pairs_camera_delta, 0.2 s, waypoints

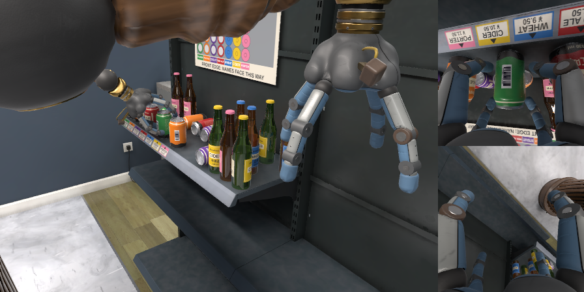R 188 11 511, -1 92 38, -57 -32 76, 195, tips 0 -110 179, 109 0 179, 0 109 179, -109 0 179. L -232 -112 1381, 69 49 53, -71 32 63, 108, tips 0 64 179, 63 0 179, 0 -63 178, -63 1 178. Base. Camera 502, 1 -92 -38

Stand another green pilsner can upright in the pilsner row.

R: position x=+0 y=+1 z=-1 rotation rx=+0.1 ry=+0.0 rz=-0.1 ring ring_x=+0 ring_y=+0 ring_z=+0 | L: position x=-1 y=-5 z=-3 rotation rx=-4.2 ry=-3.5 rz=+9.7 grip=+1 thumb thumb_x=+0 thumb_y=+0 thumb_z=+0 index index_x=+1 index_y=+0 index_z=-1 middle middle_x=+0 middle_y=+0 middle_z=+0 ring ring_x=-1 ring_y=+0 ring_z=+0 | base forward=+0 left=+0 turn_left=+0.0
